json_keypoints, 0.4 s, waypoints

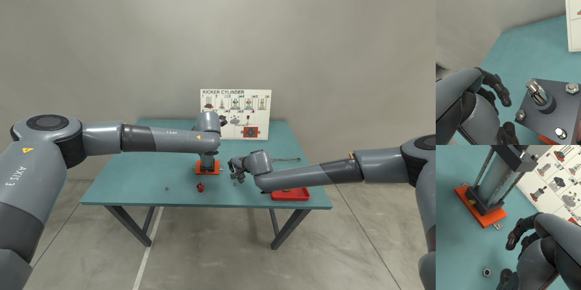R 566 -82 66, -1 0 -100, 94 33 -1, 16, tips 17 24 108, 26 69 109, 6 43 75, -13 40 66. L 628 103 161, 1 0 -100, -62 -78 0, 11, tips 16 -27 107, 26 -66 109, 6 -44 75, -13 -40 66. Base. Head 0 42. Camera 135 2 639, 74 0 -67, 0 -100 0
{"right": {"points": [566.5, -82.4, 185.9, 548.8, -87.8, 66.0, 582.6, -76.1, 65.8], "thumb": [17.1, 23.9, 107.7], "index": [26.0, 68.7, 109.1], "middle": [5.6, 43.5, 75.0], "ring": [-13.1, 40.3, 66.2]}, "left": {"points": [627.0, 102.7, 280.7, 618.0, 90.5, 160.7, 637.4, 115.1, 160.8], "thumb": [16.1, -27.1, 107.1], "index": [25.7, -65.8, 108.6], "middle": [5.6, -44.0, 74.7], "ring": [-13.1, -40.3, 66.3]}, "base": [0.0, 0.0, 0.000], "head": [0.001, 0.733]}

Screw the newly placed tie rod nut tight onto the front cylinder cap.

{"right": {"points": [565.3, -85.2, 186.3, 547.6, -90.6, 66.3, 581.5, -78.9, 66.2], "thumb": [17.1, 23.7, 107.7], "index": [25.7, 68.8, 109.0], "middle": [5.6, 43.5, 75.1], "ring": [-13.3, 40.3, 66.3]}, "left": {"points": [622.8, 96.5, 281.6, 613.5, 84.3, 161.5, 633.4, 109.4, 161.7], "thumb": [17.5, -26.4, 107.4], "index": [25.7, -65.7, 108.1], "middle": [5.6, -44.2, 74.8], "ring": [-13.3, -40.6, 66.1]}}
